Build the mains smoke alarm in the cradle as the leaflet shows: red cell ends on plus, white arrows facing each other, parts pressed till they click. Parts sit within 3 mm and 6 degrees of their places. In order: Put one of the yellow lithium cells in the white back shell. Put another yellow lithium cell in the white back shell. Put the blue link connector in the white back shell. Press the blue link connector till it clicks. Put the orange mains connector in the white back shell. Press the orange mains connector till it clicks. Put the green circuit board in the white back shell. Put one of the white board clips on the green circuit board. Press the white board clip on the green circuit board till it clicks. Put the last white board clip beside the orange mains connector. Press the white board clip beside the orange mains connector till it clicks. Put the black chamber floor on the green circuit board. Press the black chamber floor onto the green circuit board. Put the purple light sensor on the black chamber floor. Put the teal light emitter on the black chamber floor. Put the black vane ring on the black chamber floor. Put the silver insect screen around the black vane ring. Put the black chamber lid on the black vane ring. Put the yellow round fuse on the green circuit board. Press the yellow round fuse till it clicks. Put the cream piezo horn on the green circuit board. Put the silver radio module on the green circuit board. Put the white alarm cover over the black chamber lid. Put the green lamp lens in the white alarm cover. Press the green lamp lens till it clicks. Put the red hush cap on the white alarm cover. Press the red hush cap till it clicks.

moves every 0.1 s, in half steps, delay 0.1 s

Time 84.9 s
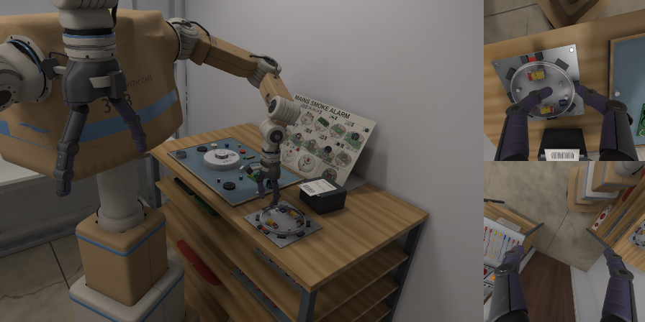C527 R459565367500600500544500590126t500426646i500574647e408495346 L532664503501600500457501590039t500528646i500473646e526572548

L466492624499540502500t500501500
L467492620500540500500
L466494624500542500500
L466494624502540501500
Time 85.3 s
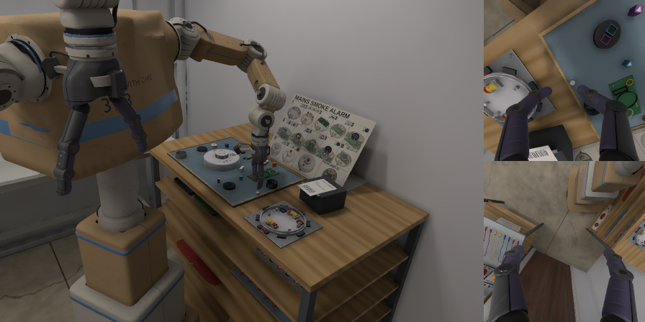C527 R459565367500600500544500590126t500426646i500574647e408495346 L525663533500600500490500599041t500529646i500472647e512561575

L465494621500540500500
L465494620500540500500
L467492622500542500500
L467492620500542500500
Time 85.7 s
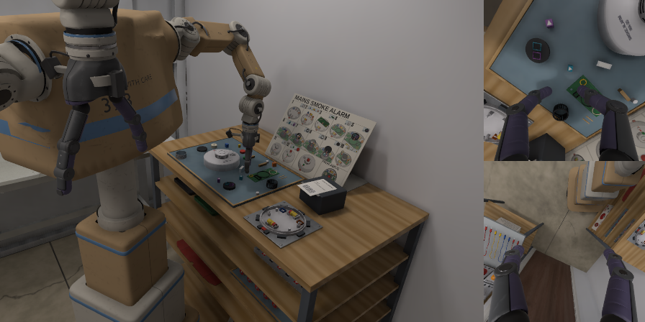C527 R459565367500600500545500590126t500426646i500574647e408495346 L518662556500600500515500599041t500529646i500472647e500552586

L466492624500542500500
L465492621500540500500e454462521
L465492620500540500500
L467494622500540500500
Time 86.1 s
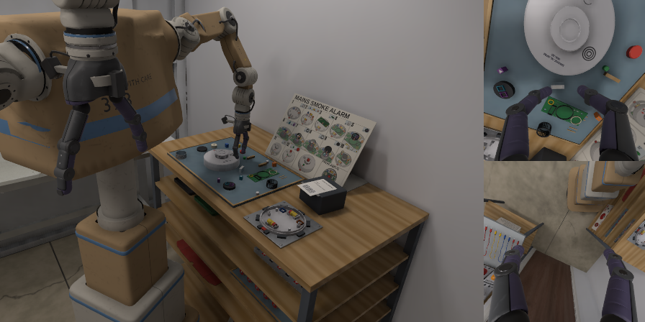C527 R459565367500600500544500590126t500426646i500574647e409495346 L511661586500600500548500588041t500529646i500472647e487540593

L463494625500542500500
L466494624501542498500
L467496620501540498500
L466506618501538498500
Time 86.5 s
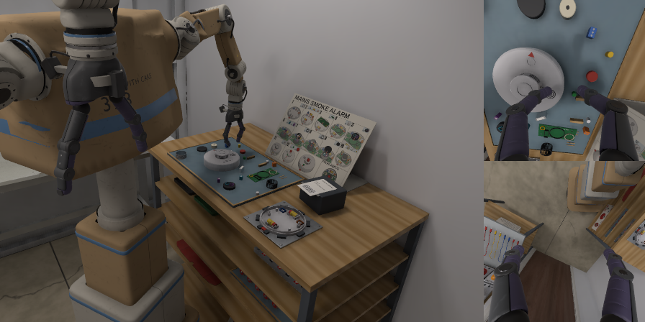C527 R459565367500600500544500590126t500426646i500574647e409495346 L503660613500600500573501569041t500529646i500472647e486539593

L468516614501536498500
L479530584503530499500
L490538543503522499500e530596477
L494528511501510498500
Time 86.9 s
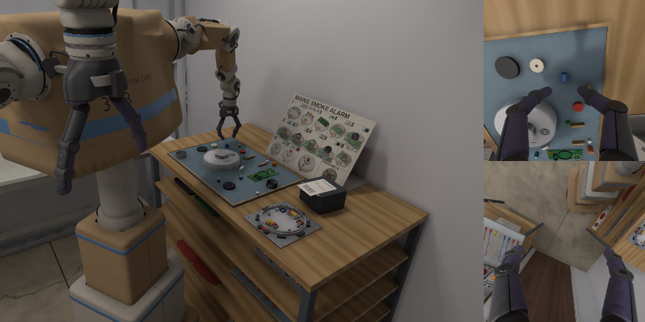C527 R459565368500600500545500590126t500426646i500574647e409495346 L499666631499600500586501550041t500529646i500472647e493556589

L489512500
hold
L497498497501500498500
hold
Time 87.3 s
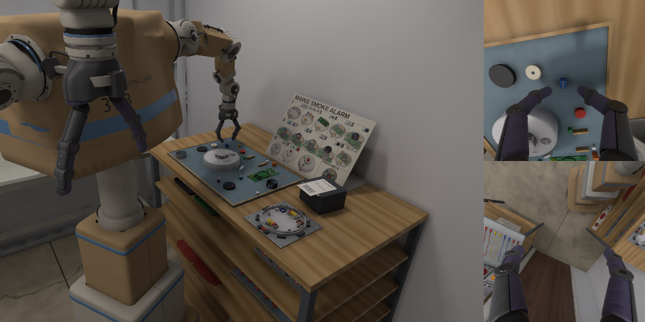C527 R459565367500600500545500590126t500426646i500574647e408496346 L498668631500600500587500549041t500529646i500472647e493559589

hold
hold
hold
L497496497
hold
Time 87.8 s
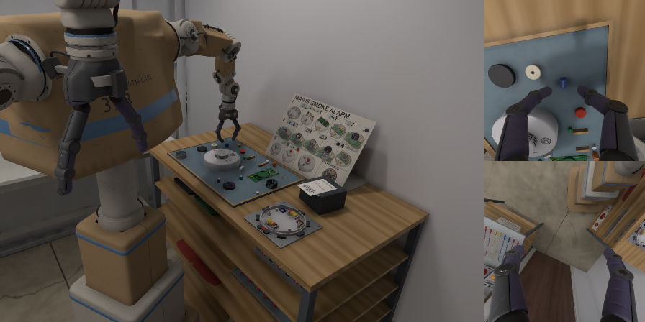C527 R459565367500600500544500590126t500426646i500574647e409496346 L498668631500600500587500549041t500529646i500472647e493559589

L497496497
hold
hold
L498506499500502500500t500495500i500505500
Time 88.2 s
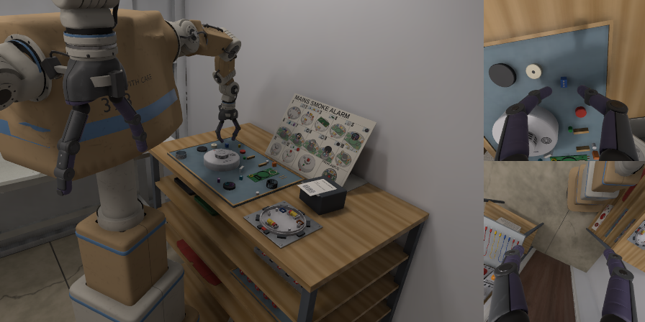C527 R459565367500600500544500590126t500426646i500574647e409496346 L498668631500600500587500550041t500529646i500472647e493558589

L496516499
L496518499500502500500t500496500i500505500
L496516499t500496500i500505500
L497514497t500496500i500505500
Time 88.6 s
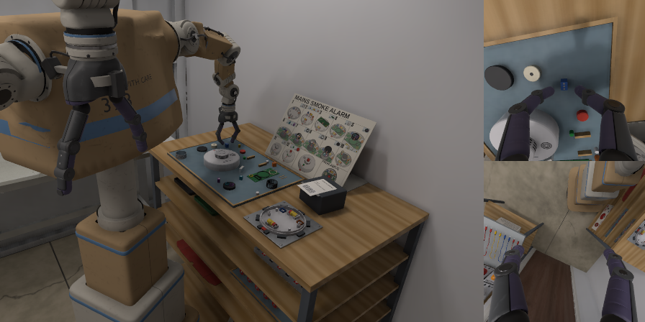C527 R459565367500600500544500590126t500426646i500574647e409496346 L498672631500600500588500548031t500524646i500477647e492564588

L498510499t500496500i500505500
L498504499t500496500i500505500
Lt500496500i500505500
Lt500496500i500505500
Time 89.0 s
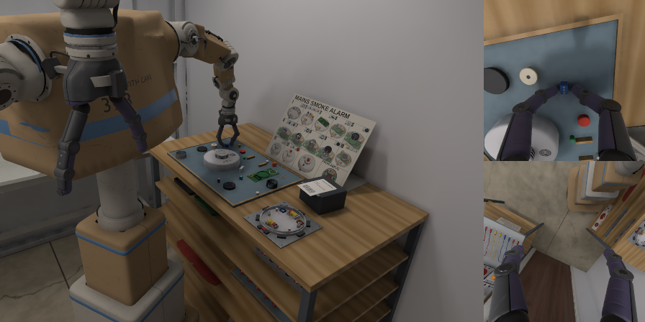C527 R459565367500600500544500590126t500426646i500574647e409496346 L498674631500600500588500548021t500519646i500482647e491567588

Lt500496500i500505500
Lt500496500i500505500
Lt500496500i500505500
Lt500499500i500502499
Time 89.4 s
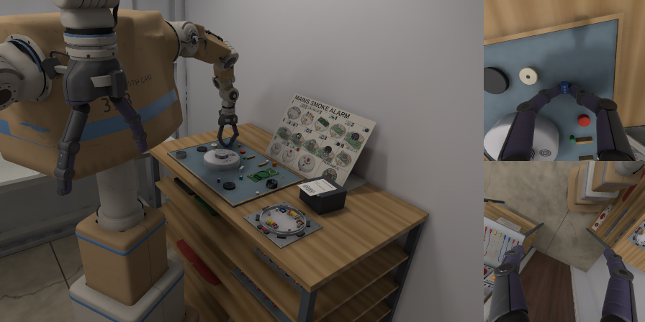C527 R459565367500600500544500590126t500426646i500574647e409496346 L498674631500600500588500548010t500514646i500488647e491567588

Lt500495498i500509496
L498492499t500489495i500517492
L498470499t500485493i500522489e507456509
L501446496
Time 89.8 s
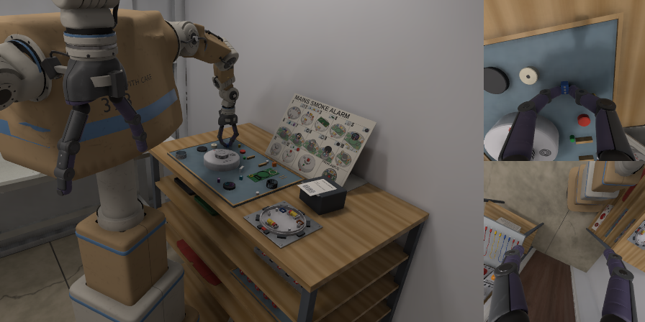C527 R459565367500600500544500590126t500426646i500574647e409496346 L498674631500600500588500548007t500513646i500490646e492566588

L511446470500498500500
L517460438
L527474406497498501500
L539484384
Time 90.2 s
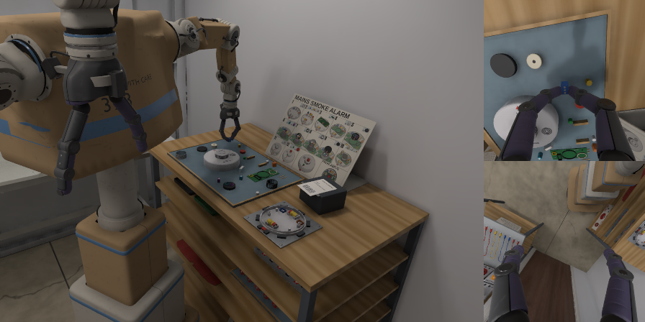C527 R459565367500600500545500590126t500426646i500574647e409495346 L502664622501600500587499550006t500513645i500490646e490543592

L546492378499498502500
L549494377499496502500
L547496377
L546498378500496500500
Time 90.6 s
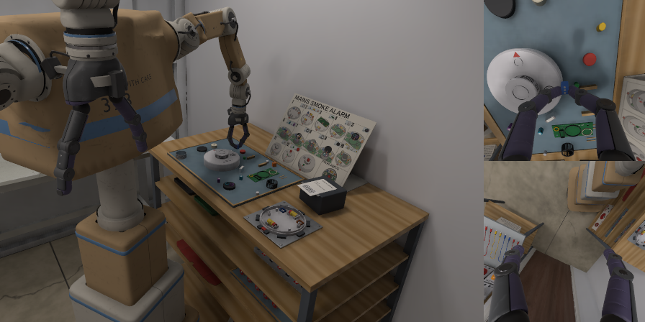C527 R459565367500600500544500590126t500426646i500574647e409495346 L511663599500600500586500551006t500513645i500490646e490540592

L546498378
L545498380500496500500
L543498380
L543498380499496502500
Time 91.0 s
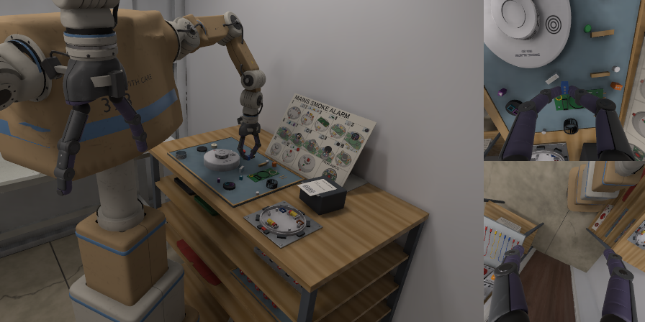C527 R459565367500600500544500590126t500426646i500574647e409495346 L521663573501600500585499553006t500513645i500490646e495546589

L547498377
L547498377500496500500
L545498380e567554431
L546498378500498500500
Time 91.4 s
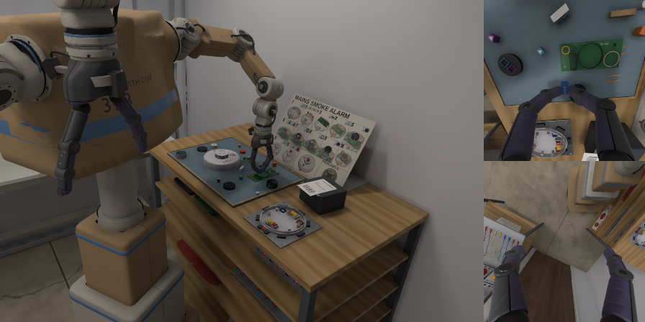C527 R459565367500600500544500590126t500426646i500574647e409495347 L533663543500600499583500556006t500513645i500490646e510561577

L545498380501496498500
L545500376
L543506381502496501500
L537516396
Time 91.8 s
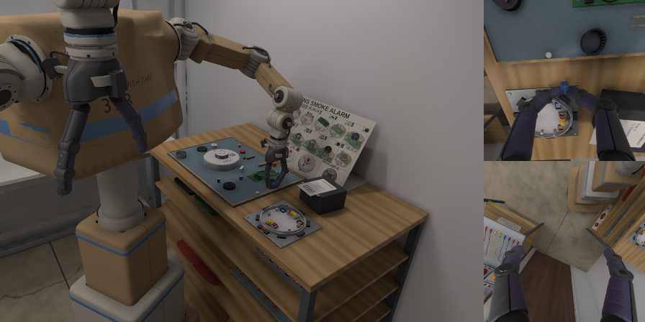C527 R459565367500600500544500590126t500426646i500574647e408495347 L544664517500600500582500558006t500513645i500490646e523570556

L524526430
L510534467
L500524494499500497500
L497508501
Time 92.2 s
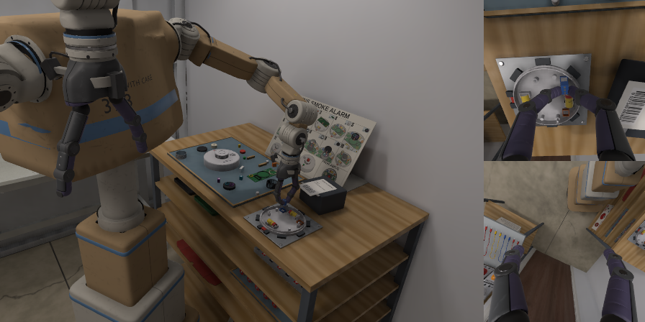C527 R459565367500600500544500590126t500426646i500574647e408495346 L549669505499600500581500559006t500513645i500490646e526574546

L497498501
hold
L498498499
L497500501
